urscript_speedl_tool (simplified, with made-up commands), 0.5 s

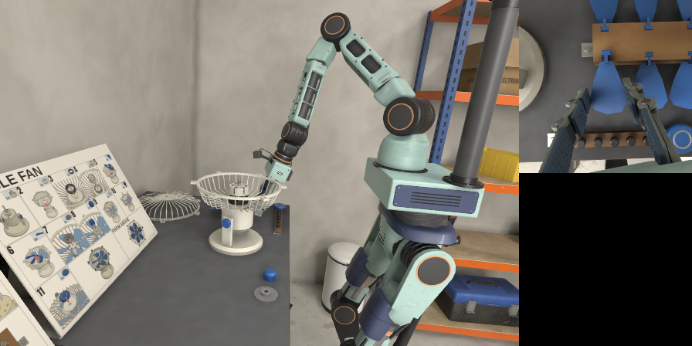R 25 397 1032, -35 94 5, -13 -10 99, 48. Base. Camera 449, 2 26 97, 100 -7 0

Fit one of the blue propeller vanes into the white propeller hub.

speedl(in_tool([0.057, 0.017, -0.162, 0.21, 0.03, -0.59]), a=5)
rq_move(184)
set_base([0.000, 0.000, 0.000])
